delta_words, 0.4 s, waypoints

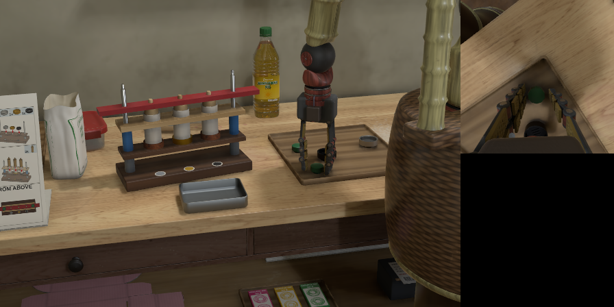R 199 711 1620, 1 100 -1, -94 1 34, 48. Camera 742, -1 39 92, 100 3 0

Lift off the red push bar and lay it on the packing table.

R left 73 up 112 near 2 cw 16 open 8
